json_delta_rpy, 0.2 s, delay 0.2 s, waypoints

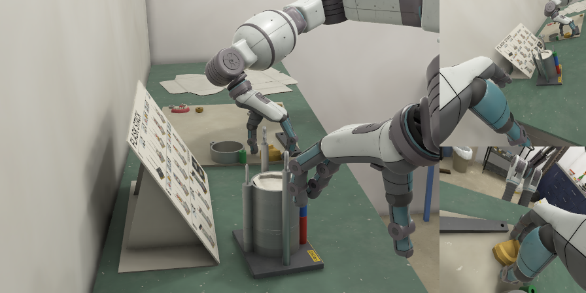R 558 -316 33, -1 2 -100, -88 47 1, 71, tips 21 12 154, 30 103 155, 6 104 154. L 551 501 262, 3 -23 -97, -66 73 -19, 119, tips 22 14 152, 30 -130 154, 6 -130 154. Base. Camera 734 1163 620, -3 -93 -36, -100 4 -4

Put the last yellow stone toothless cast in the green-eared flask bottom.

{"right": {"position": {"x": 0.1, "y": 0.1, "z": -0.4}, "rotation": {"roll": 0.0, "pitch": -0.1, "yaw": 0.0}, "grip": 0.51, "thumb": {"thumb_x": 0.0, "thumb_y": 5.0, "thumb_z": 0.0}, "index": {"index_x": 0.0, "index_y": -5.3, "index_z": 0.0}, "middle": {"middle_x": 0.0, "middle_y": -5.3, "middle_z": 0.0}}, "left": {"position": {"x": 0.3, "y": 0.1, "z": -0.7}, "rotation": {"roll": 0.2, "pitch": 0.1, "yaw": 0.2}}, "base": {"forward": -0.4, "left": 0.0, "turn_left": 0.0}}
